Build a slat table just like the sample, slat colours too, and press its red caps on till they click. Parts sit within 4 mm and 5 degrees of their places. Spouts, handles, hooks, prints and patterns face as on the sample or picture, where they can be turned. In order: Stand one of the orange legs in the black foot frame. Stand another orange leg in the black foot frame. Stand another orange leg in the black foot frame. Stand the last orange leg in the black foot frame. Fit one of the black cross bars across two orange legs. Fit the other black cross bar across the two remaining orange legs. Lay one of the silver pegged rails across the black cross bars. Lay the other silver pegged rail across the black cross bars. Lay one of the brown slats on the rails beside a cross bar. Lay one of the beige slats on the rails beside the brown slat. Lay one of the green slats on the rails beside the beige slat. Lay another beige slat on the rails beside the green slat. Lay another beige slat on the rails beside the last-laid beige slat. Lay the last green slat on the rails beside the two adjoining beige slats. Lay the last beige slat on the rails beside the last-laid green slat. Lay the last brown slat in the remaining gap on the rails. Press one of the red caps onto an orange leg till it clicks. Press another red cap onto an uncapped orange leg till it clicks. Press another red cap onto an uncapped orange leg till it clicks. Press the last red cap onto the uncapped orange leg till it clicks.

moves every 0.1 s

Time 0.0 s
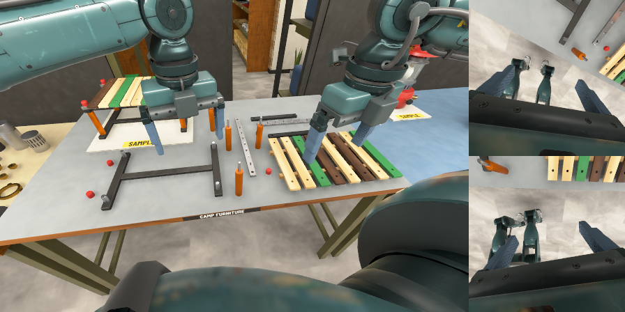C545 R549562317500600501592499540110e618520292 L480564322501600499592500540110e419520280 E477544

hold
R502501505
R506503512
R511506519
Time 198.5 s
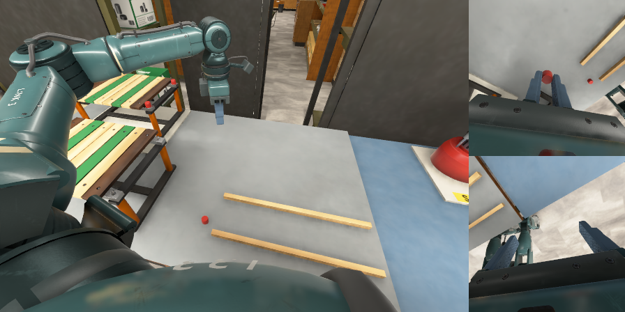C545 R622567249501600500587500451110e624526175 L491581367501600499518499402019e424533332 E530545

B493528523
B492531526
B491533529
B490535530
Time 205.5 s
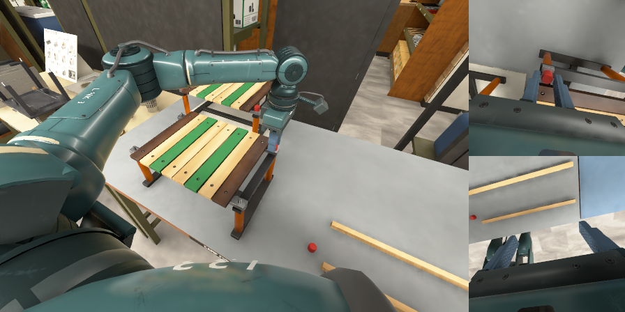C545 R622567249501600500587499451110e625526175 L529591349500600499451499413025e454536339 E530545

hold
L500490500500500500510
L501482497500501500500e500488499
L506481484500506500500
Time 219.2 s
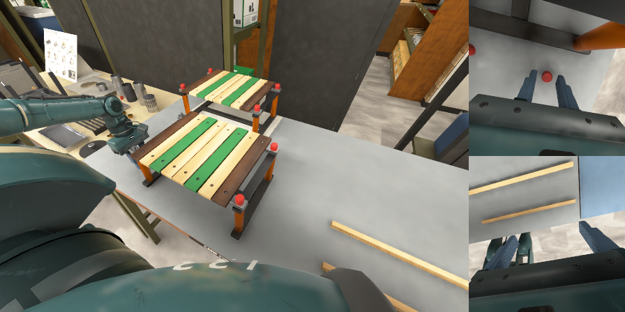C545 R622567249501600500587499451110e625526175 L422625365522597488451500413035e390542305 E530545

L500505500
hold
hold
hold
L500500500500500500465
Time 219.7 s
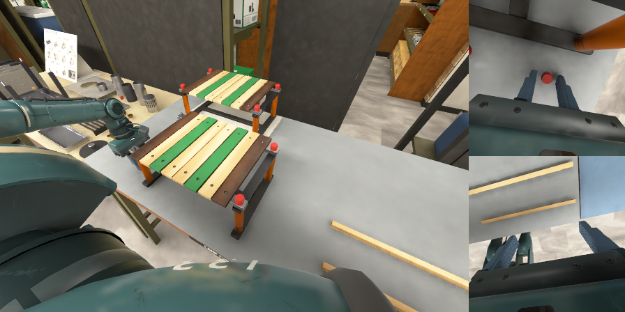C545 R622567249501600500587499451110e625526175 L422627364522597488451500413035e390543305 E530545

hold
hold
hold
hold
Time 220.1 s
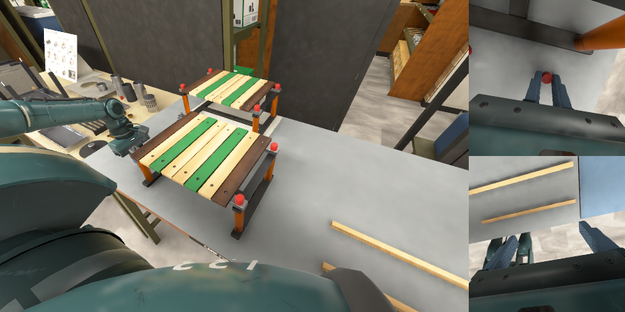C545 R622567249501600500587499451110e625526175 L422627364522597488451500413019e390543305 E530545

hold
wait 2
L500491500
L500481500
L501469498
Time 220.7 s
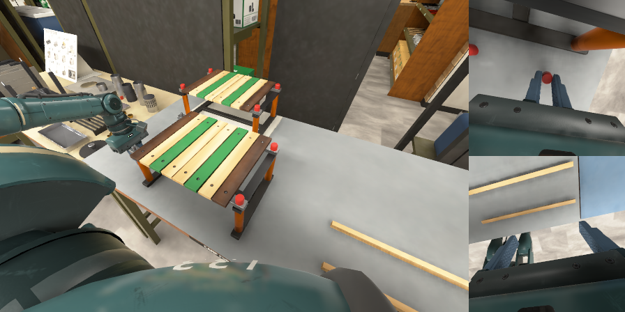C545 R622567249501600500587499451110e625526175 L422622364522597488451500413019e390542304 E530545

L502461496
L503455494
L504452493
L505450492
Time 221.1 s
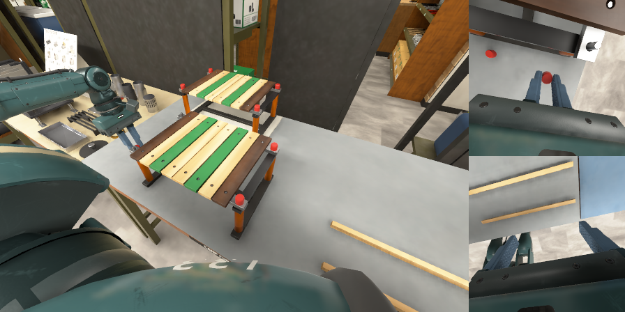C545 R622567249501600500587499451110e625526175 L424602362522597488451500413019e386539298 E530545

L506451490
L509455485
L512461479
L514475475e493500487
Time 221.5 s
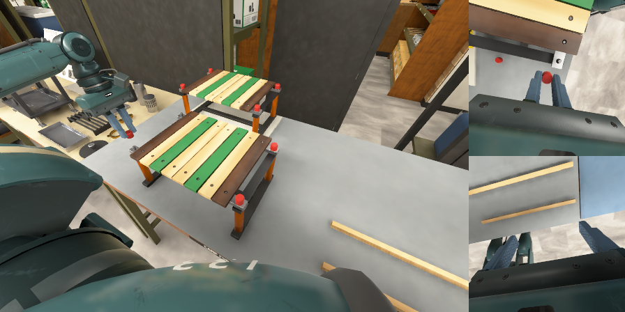C545 R622567249501600500587499451110e625526175 L428583354522597488451500413019e384538294 E530545

L515491474e494502487
L511504482
L505511491
L502509497
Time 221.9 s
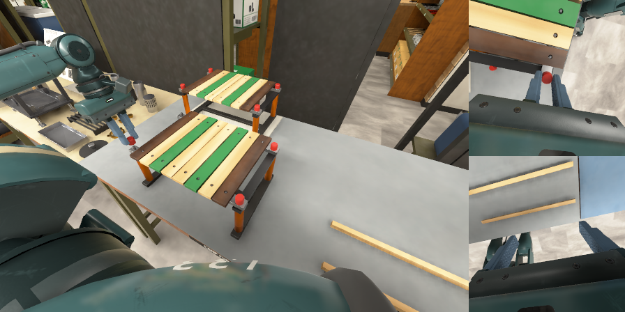C545 R622566249501600500587499451110e625526175 L432585348522597487451500413019e382538289 E530545

hold
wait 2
L500501500
L500502500
L500503500
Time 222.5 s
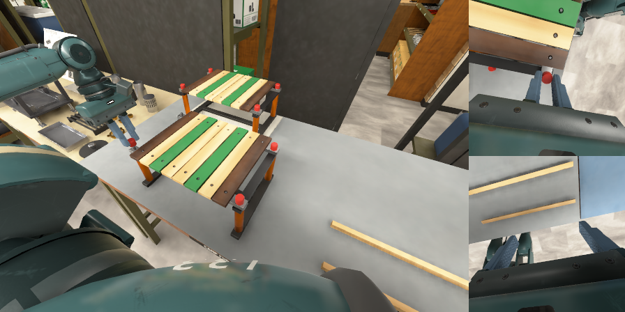C545 R622566249501600500587499451110e625526175 L432586348522597487451500413019e382538289 E530545

L500504500
L500505500
L500506500
L500506500
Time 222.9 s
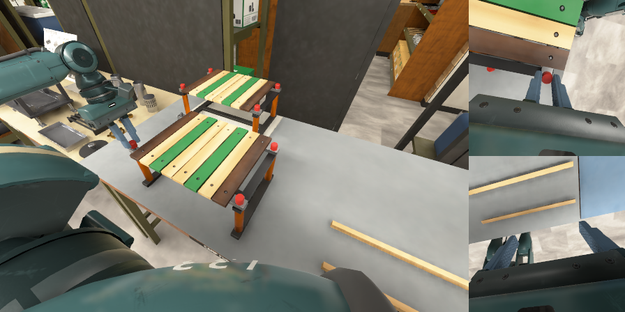C545 R622566249501600500587499451110e625526175 L432588348522597487451500413019e382538289 E530545

L500506500
L500505500
hold
L500501500
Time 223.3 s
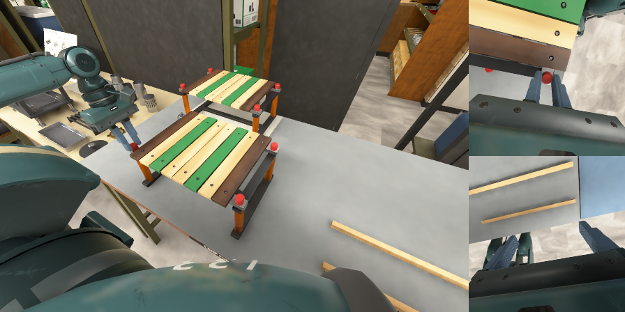C545 R622566249501600500587499451110e625526175 L432590348522597487451500413019e382538289 E530545

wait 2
L500503500
L500506500
L500509500
L500512500
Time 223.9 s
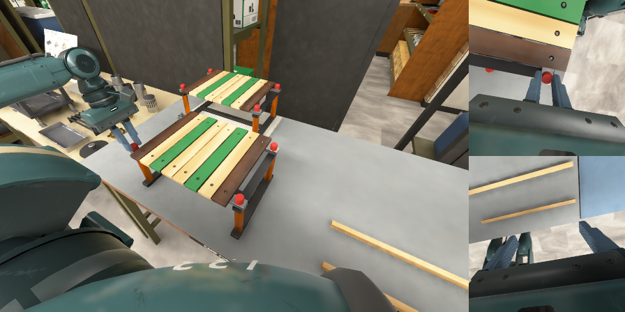C545 R622567249501600500587500451110e624526175 L432590348523597488451501413019e382537289 E530545

L500514500
L500514500
hold
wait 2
L499505500
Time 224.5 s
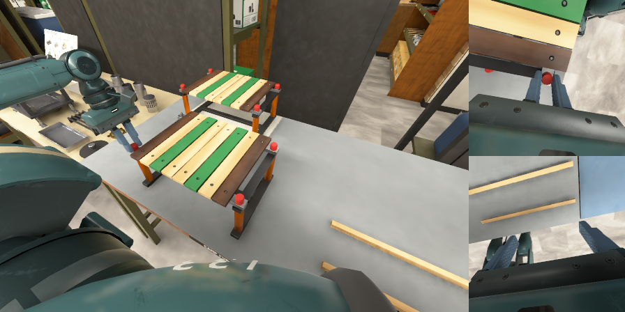C545 R622567249501600500587500451110e624526176 L432591348523597488451501413019e382537289 E530545

L499500500
L500499500
hold
hold
